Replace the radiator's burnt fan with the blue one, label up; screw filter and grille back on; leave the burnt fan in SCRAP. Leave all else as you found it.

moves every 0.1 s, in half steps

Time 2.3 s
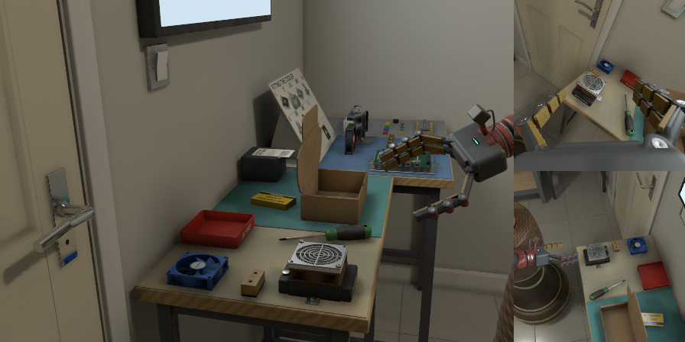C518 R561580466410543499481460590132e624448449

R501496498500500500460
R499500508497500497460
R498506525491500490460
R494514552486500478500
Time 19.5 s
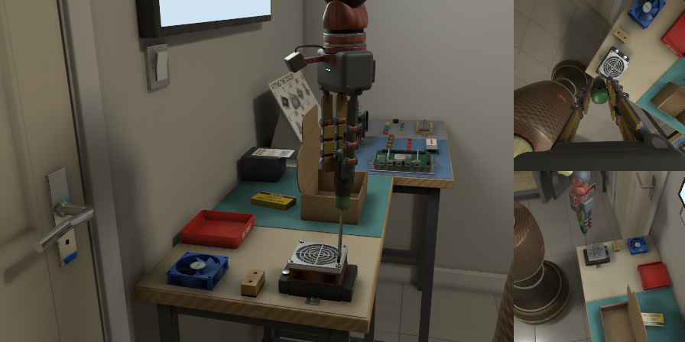C518 R535563452500600500467500594031e601425407

R503498499499606502500
R502506501500568500500
R502512501500518500500
R502510501500458500500
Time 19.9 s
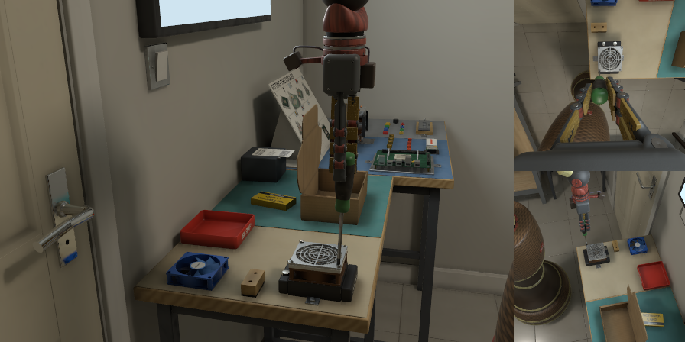C518 R535564452500600500526500597031e600426408

R504506502500412500500
R504506500500390500500
R504506500500384500500
R504506500502384501500
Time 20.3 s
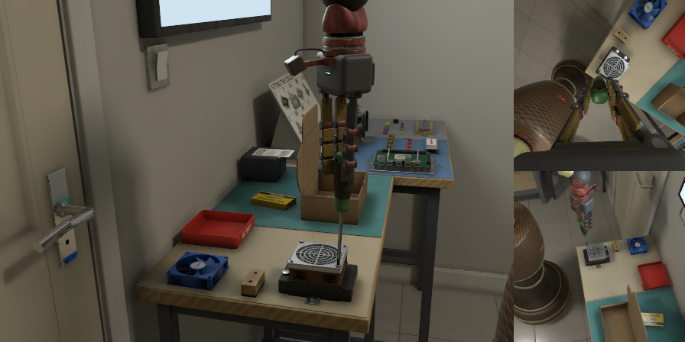C518 R535564452500600500456500590031e600426408

R504506500500384500500
R504506500500384500500
R505506502500384500500
R506506501500384500500
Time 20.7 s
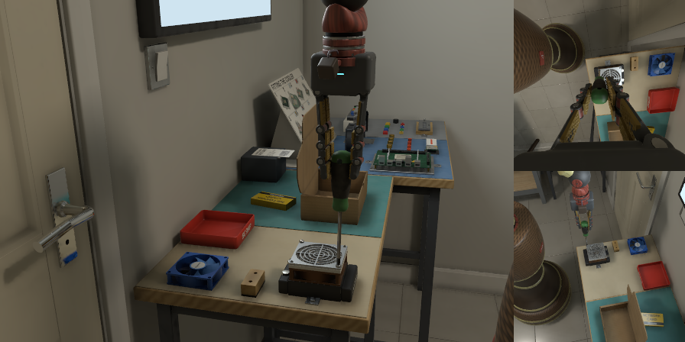C518 R535564452500600500404500527031e600426408

R504506500502384501500
R504506500503384499500
R504506500503384499500
R504506500501384498500
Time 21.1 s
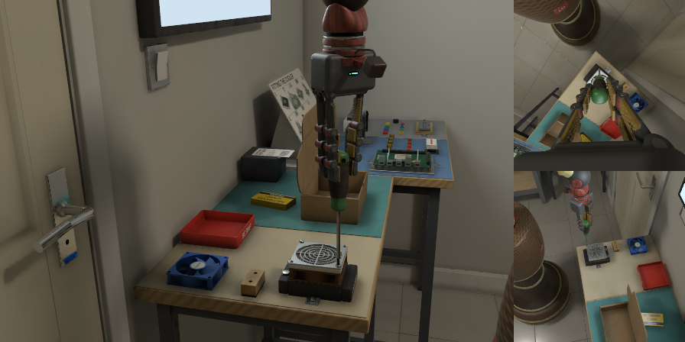C518 R534564452500600500415500447031e600426408

R504506500501384498500
R504506500501384498500
R504506500503384499500
R504506500503384499500
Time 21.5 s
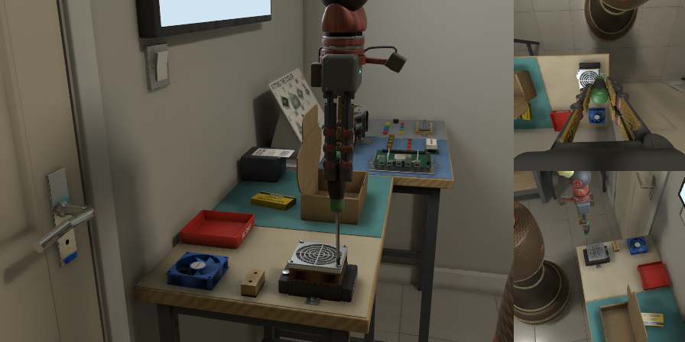C518 R534564452500600499482499402031e600426408

R504506500503384499500
R504506500503384499500
R504506500503384499500
R504506500503384499500
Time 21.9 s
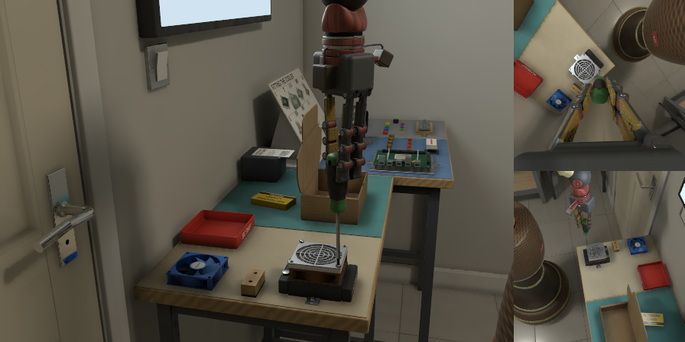C518 R534564452500600499561499421031e600426408

R504506500503384499500
R504506500503384499500
R504506500502392501500
R504506500502430501500
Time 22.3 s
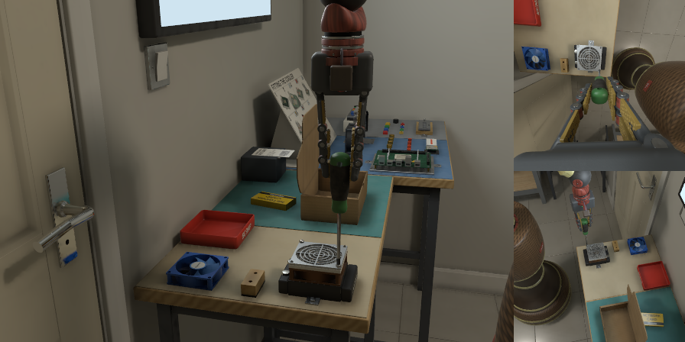C518 R534564452500600499600500490031e600426408

R504506502502472501500
hold
hold
R504494500
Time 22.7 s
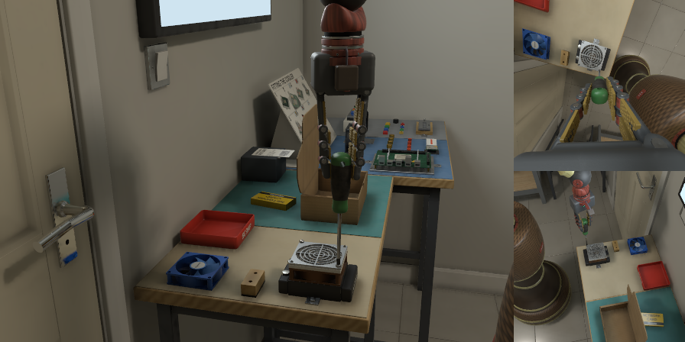C518 R534564452500600499600500502031e600426408

R504484500502506501500
R504484502502544501500
R502490501502588501500
R502496501500610500500
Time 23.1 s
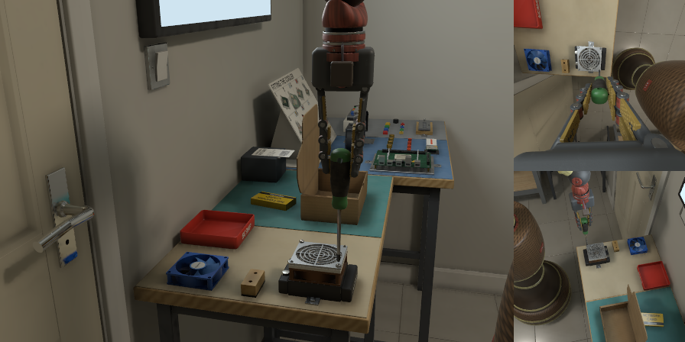C518 R534562452500600500595500470031e601426407

R502496501499614502500
R504496502499612502500
R505496502499612502500
R504498502498614499500
